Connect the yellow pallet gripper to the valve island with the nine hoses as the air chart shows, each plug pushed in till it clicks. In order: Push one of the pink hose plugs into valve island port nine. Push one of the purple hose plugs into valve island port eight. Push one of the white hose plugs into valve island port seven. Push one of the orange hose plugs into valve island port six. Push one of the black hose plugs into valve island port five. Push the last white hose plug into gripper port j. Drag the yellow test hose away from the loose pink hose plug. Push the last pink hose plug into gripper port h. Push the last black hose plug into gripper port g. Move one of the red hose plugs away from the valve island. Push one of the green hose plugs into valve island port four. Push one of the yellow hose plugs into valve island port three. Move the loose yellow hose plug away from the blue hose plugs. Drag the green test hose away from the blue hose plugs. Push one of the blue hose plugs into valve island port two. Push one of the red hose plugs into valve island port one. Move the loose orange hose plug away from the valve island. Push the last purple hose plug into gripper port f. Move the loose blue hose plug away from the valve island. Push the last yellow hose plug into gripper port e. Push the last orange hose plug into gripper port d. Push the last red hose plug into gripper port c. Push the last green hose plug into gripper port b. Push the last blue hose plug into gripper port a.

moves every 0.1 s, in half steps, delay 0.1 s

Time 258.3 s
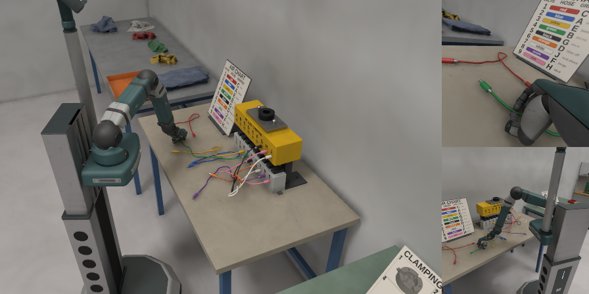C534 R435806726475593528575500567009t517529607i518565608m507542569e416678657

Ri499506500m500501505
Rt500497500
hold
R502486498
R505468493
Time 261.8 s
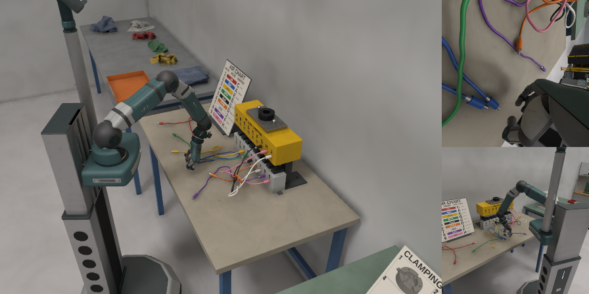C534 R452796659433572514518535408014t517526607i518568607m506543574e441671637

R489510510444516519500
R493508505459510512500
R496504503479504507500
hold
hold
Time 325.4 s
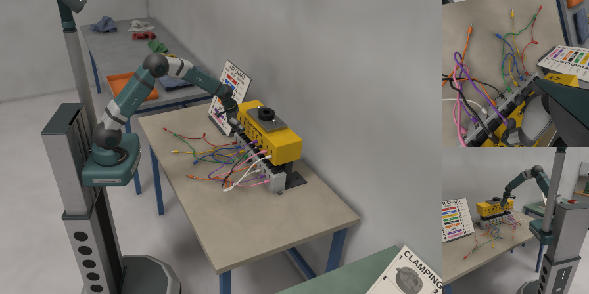C534 R521743649555574462482555582020t517522606i517571608m506544574e437641610

R430548519539586514500
R430570517541586516500
R428578517541586516500
R428574517543586518500
R425574514544586520500
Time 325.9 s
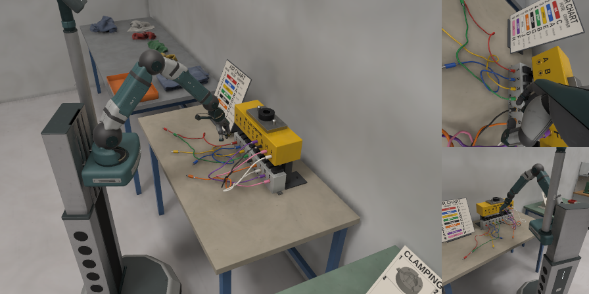C534 R501759653512593466547525585020t517522606i517571608m506544574e432639611

R425574514545584519500
R425576512545582519500
R425578510548582523500
R423580510548580525500
R425574510546574525500
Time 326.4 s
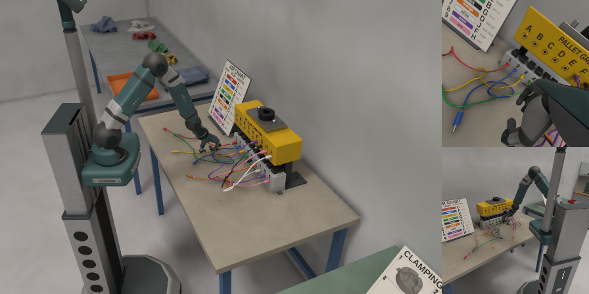C534 R481779658483598511593512536020t517522606i517571608m506544574e435643616

R433564508542564524500
R444550507535552519500
R458536504527538516500
R472522502518526511500
R486510500509512505500
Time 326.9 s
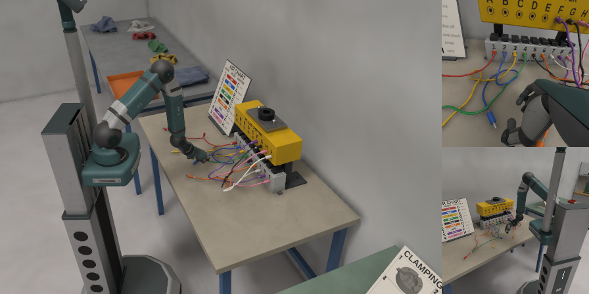C534 R466793661481585550597525494020t517522606i517571608m506544574e439654626

R496502501
hold
hold
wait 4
R499510518503496495500
R497522535509492491500
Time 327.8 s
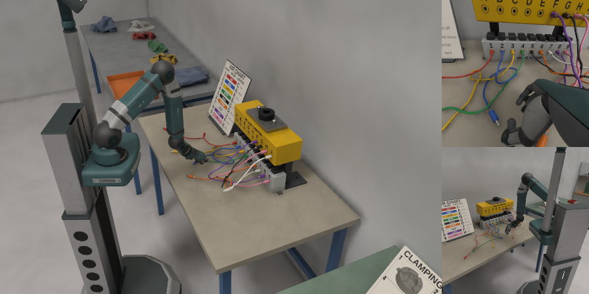C534 R465793661482583553596526492020t517522606i517571608m506544574e440656627

R494534550512490488500
R492538556514488486500
R493536546510490488500
R494532529507494493500
R496520515
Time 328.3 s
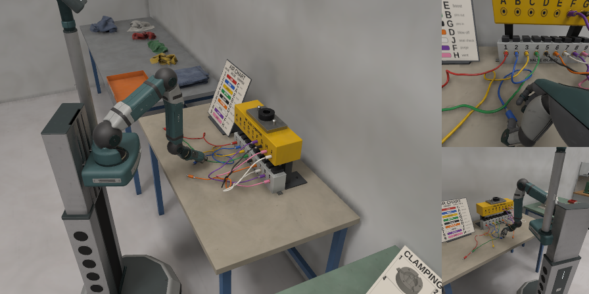C534 R464802674486580559599515503020t517522606i517571608m506544574e441670638

hold
hold
hold
R500512498502500498500
R500522498
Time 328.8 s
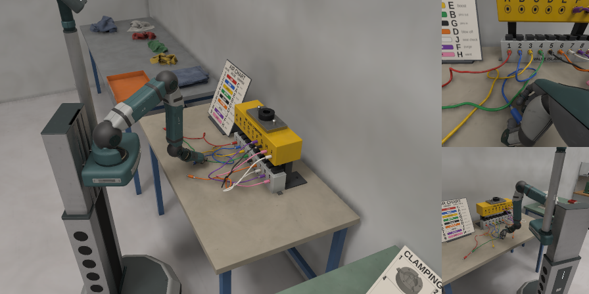C534 R463804675486579560599514504020t517522606i517571608m506544574e441673639

R500518498
hold
hold
Rt501504500i500496501
hold
Rt501504500i500496501
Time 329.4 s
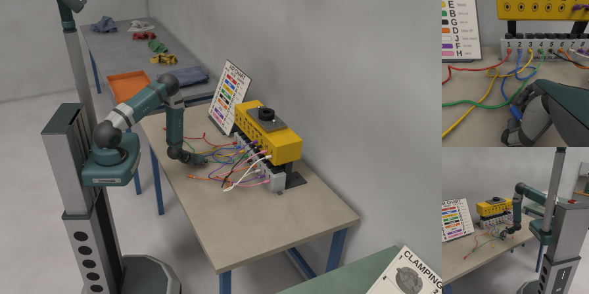C534 R464806675487579560599513504017t517524606i518568607m506544574e442675639

R496504501t500503500i500496501
Ri500496501
Rt500502500i500496501
Rt500503500i500496501
Rt500504500i500496501
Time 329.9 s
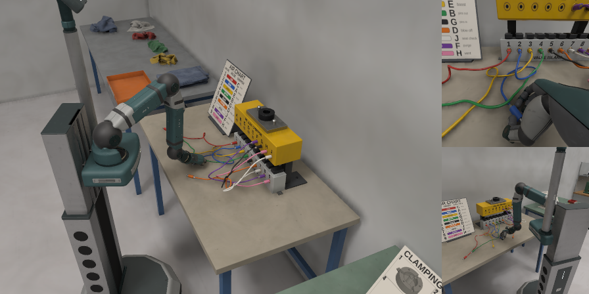C534 R463806675487579560599513504010t517528606i518562607m506544574e442675639

Rt500503499i500497499
Rt501510495i502491494m500500498
Rt502517490i503484489m500500497
Rt502518490i503483489m500500497
R498500500t502520491i503481489m500500497
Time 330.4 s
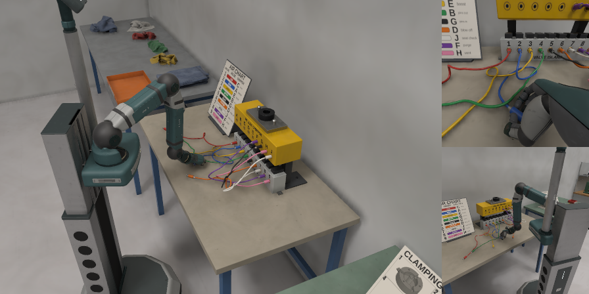C534 R463807675487579560599514504004t518532605i520559607m506545572e442675639

R498486500t502520490m500500497
R500472500i503481487m500500497
R500466500t503518490m500500497
R498468500t503514493i503485490m500500497
R498478502t503510495i503488493m500500497
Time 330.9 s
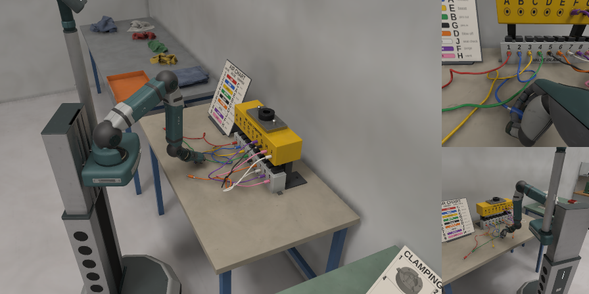C534 R463801674487579560599514504002t516534606i518558608m506545567e440669637

Rt502508496i502490494m500500497
Rt502508496m500500497
Rt502510495i497490494
R500500500
hold
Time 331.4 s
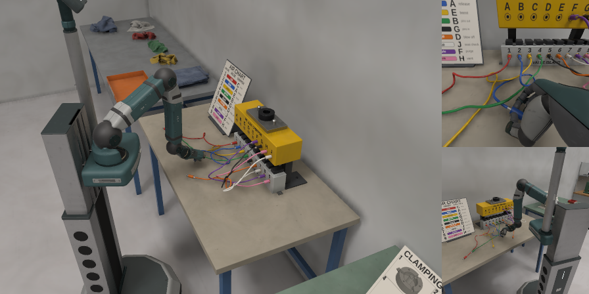C534 R463799675487579560599514504002t517534606i519558608m506545563e440668637

hold
R489494508502506510500
R474488518503512522500
R458486529503520534500
R442488533502524540500
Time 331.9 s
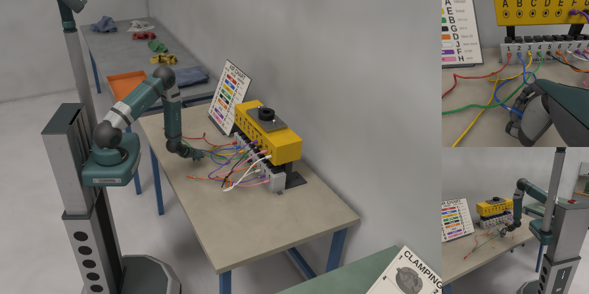C534 R459798677482576562597524498002t517534606i519558608m506545563e435664638

R432500521502522538500t502511495i501488494
R430514503500518528500t503513493i502486492
R434524482499508516500t503515492i503484490
R444526468499498506500t502512494i503488492m500500499
R452524465t502510495i502489494
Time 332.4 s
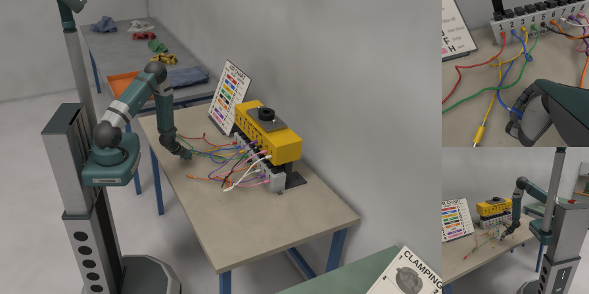C534 R442800678473570566587548485002t517534606i518557609m506545563e429664644

R459520470500496500500
R475514482500496500500
R491506493
hold
R498500500
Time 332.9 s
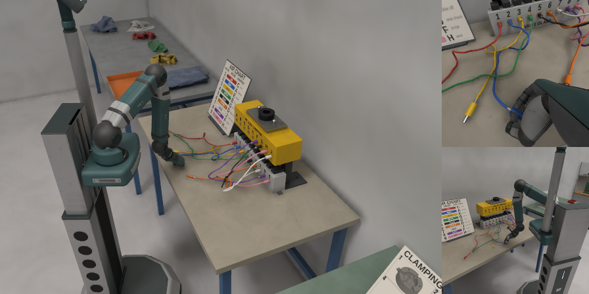C534 R436804673471570566587548487002t517534606i518557609m507545562e428667646

hold
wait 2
Rt501505498i501494497
R500496498t500501500i500499500
R505484491500502500500t500498500i500502500
R507466483500506500500t500496500i500504500
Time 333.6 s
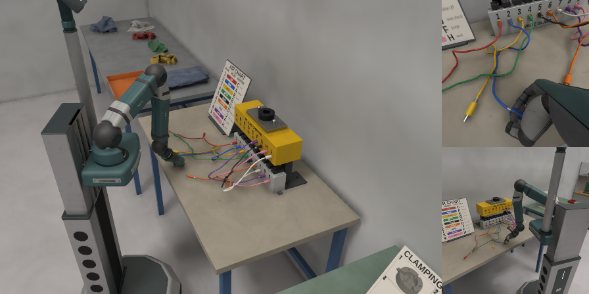C534 R435803673471570565587548487003t517534606i518558609m507545562e428667646

R507444483500506502500t499490499i499511498m500499503
R506434489497508507500t500491500m500499506
R504450514482518525500t500496500i499506499
R500474538466530544500t501501500i500501500m500500506
R497488557453540552500m500500506
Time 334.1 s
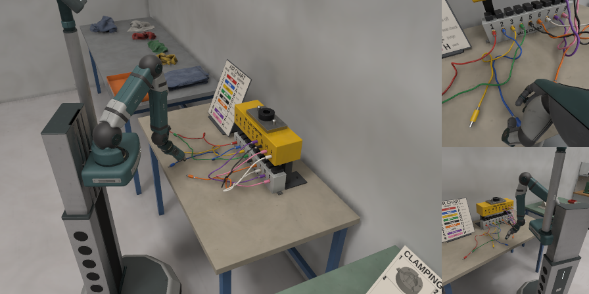C534 R437791672470571563578556473017t516524606i517569607m507544568e422650637

R496492565443546549500i500499500m500500506
R496492567434548545500
R497492569427550536500
R494494568427546524500
R495496559433540514500
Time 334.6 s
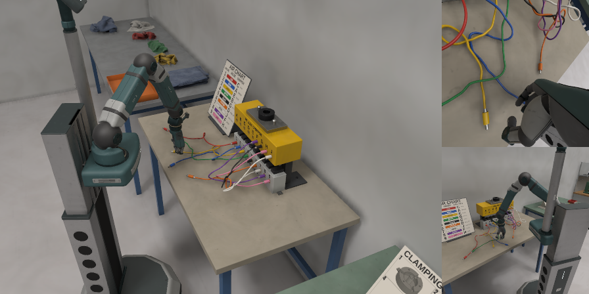C534 R436789688462586534531547417015t517526606i517568608m507544574e419661647

R497498545446530506500
R499500531462518504500
R500502516478510501500
hold
hold
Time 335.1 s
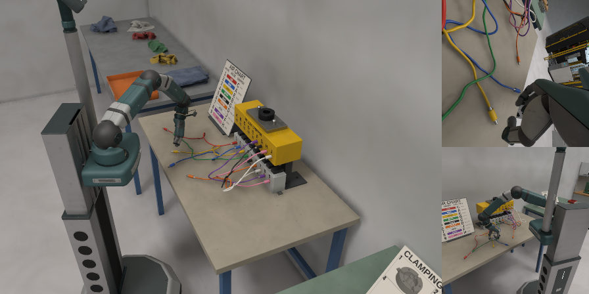C534 R435788696462592509511514402015t517526606i517568608m507544574e420679656

hold
hold
hold
hold
R498502498
hold
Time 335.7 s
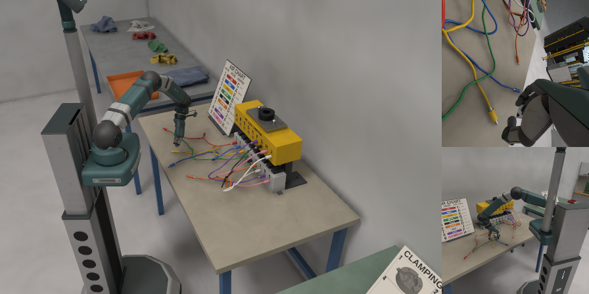C534 R435789696462592509511514402015t517526606i517568608m507544574e420679656

R500500500
hold
R500502500
R498514502494500503500
R497530505489498506500
R495548507485498506500
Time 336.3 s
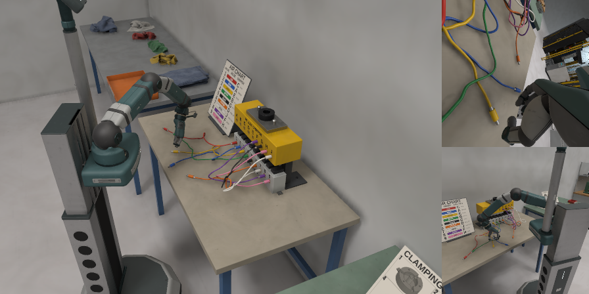C534 R435792696460592505511510401015t517526606i517568608m507544574e420685657

R493558509483498507500
R495552507485498506500
R496540503491498505500
R500522500
R502508500500500500500
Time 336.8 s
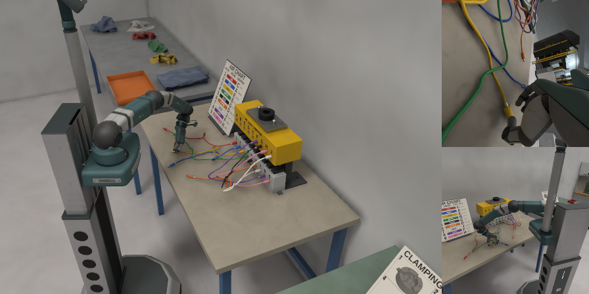C534 R433803697456589494513500401015t517526606i517568608m507544574e420705660

hold
R500500498
hold
hold
hold
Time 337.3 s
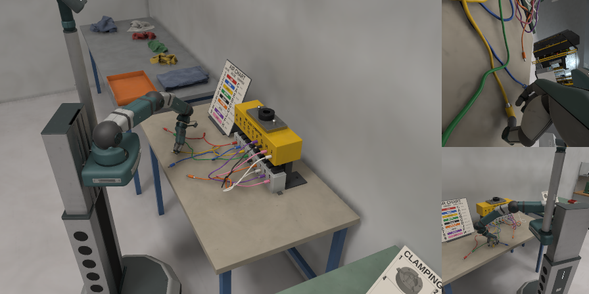C534 R433803697456590494513500401015t517526606i517568608m507544574e420706660

hold
R500512500
R500524502
R500520500
hold
hold
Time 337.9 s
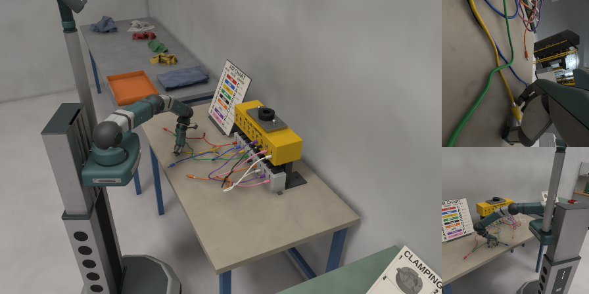C534 R433807698456590494513500401015t517526606i517568607m507544574e419710660

Rt500504501i500496501
hold
Rt500504500i500496500
Ri501495500
Rt501502499i501495500
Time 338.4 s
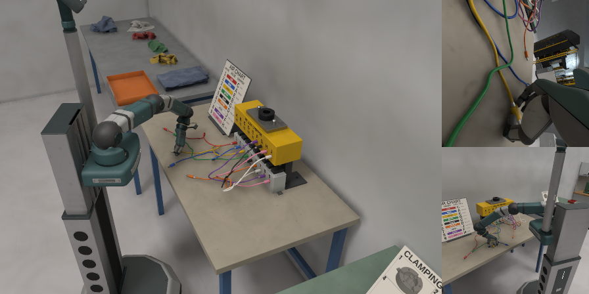C534 R433807697456590494512500401008t517530606i518563607m507544574e419710660

Rt500502500
Rt500503500i500496501
Rt500503500i500496500
Rt500502498i500497498
Rt501510494i502490494m500500497
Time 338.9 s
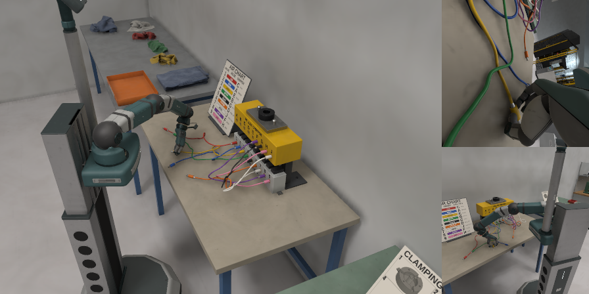C534 R433806697456590494512500401004t517532607i518559608m507544574e419710660

Rt503518489i504484489
Rt502514493i503487493m500500497
R502496500t502511495i502489495m500500497
R500474500t501508497i502492497m500500497
R500452500m500500497
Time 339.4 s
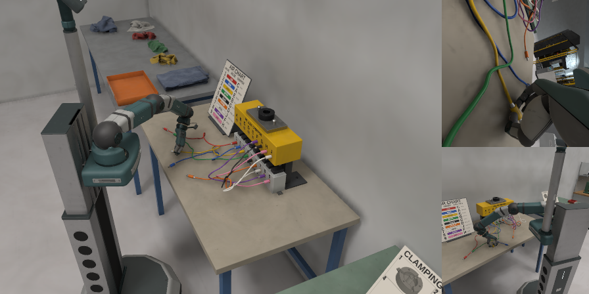C534 R433806697456590494512500401002t518534605i518558607m507544570e420710660

R500442500m500500497
R500444498
R500464500m500500497
hold
Rm500500497
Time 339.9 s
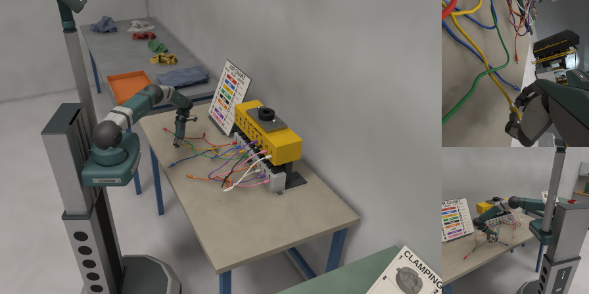C534 R433794698456590495512500401002t518534606i520558607m507544565e420697660

hold
R502498498
R513494492509494507500
R528488486519484517500
R547478476530472526500t502509496i501490495m500501499
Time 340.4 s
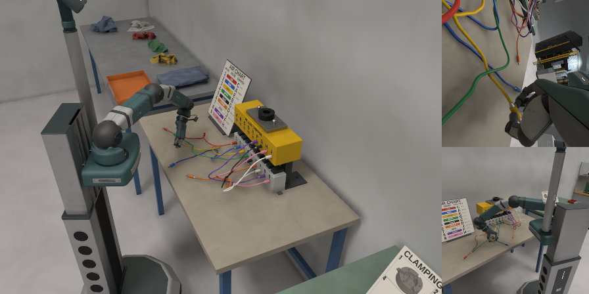C534 R436793696451587498518507402002t518534606i520558607m507544563e422693658

R562472470541462532500
R575464464550450535500t502511495i501489494
R587460460556438536500t502513493i501488492
R587458460557428530500t502515492i501486491
R587456462556424524500t503517491i502484490
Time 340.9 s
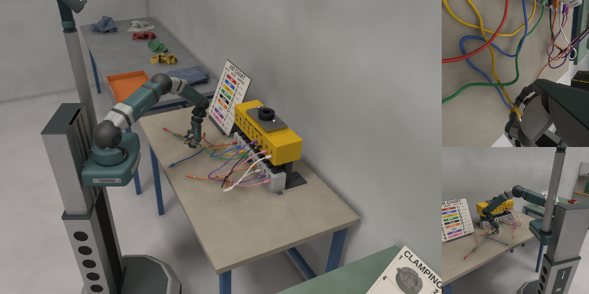C534 R454784688428569503546552428002t518534606i519558607m507545562e433679648

R584454465553420516500t503519489i504483489
R582456465550416510500t503520488i504482488
R578456466545412503500t502521487i504480487
R576454468540410498500
R576454468536408494500
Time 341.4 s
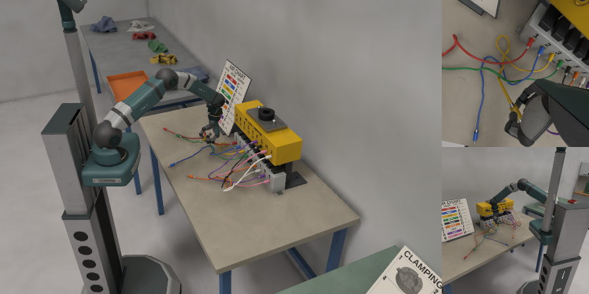C534 R478771676431566472566574513002t518535606i519557607m507545562e442665633

R574454466531408489500
R571454465528406486500
R569454463521406480500
R567456463517406477500
R567458463512406474500t503519489i503481488
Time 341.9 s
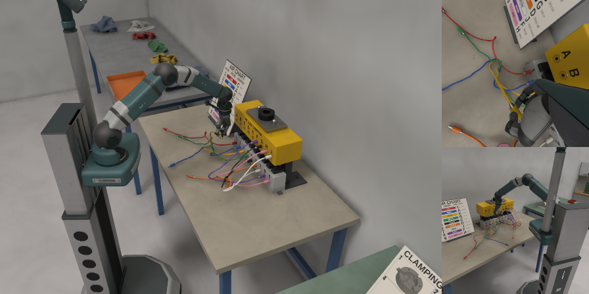C534 R499760666479582448535557575001t518535606i519558608m507545562e442656624

R569458461508406470500t503515492i503485491
R567458459501406467500t502511495i502488494m500501499
R564460458497410466500t502509496i502490495
R563468460493418467500i501490494
R558496473491438471500m500500501
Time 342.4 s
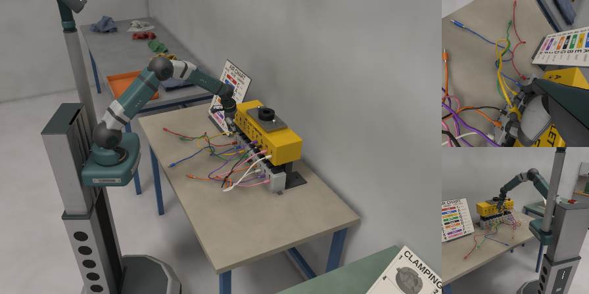C534 R517750657539580455487553584002t518534606i521558608m507546561e440648617

R554526485493460479500
R542544497496480488500t502511494i502489493
R529546504t502513493i503487492
R514530502t502516492i503485491
R504510501t501512495i503489494
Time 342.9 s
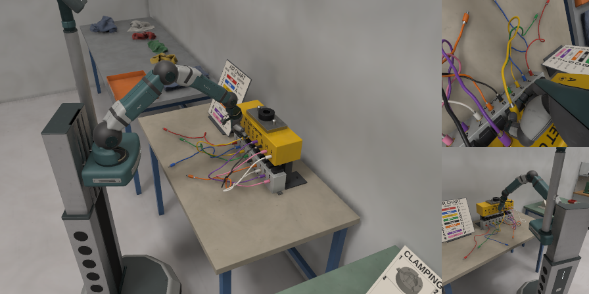C534 R529758655559573465473559576003t519534606i518557608m507546562e445653616

Rt500510496i502490495
hold
Ri499490494
hold
hold
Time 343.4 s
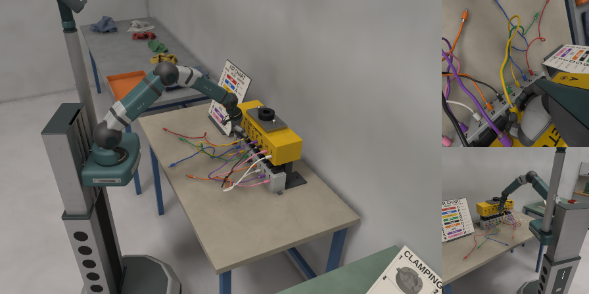C534 R529758655559573465473559577002t517534607i521557608m507546562e445653616

hold
R509502507495496505500
R516502512491494509500t503510495
R511504508493496509500
hold
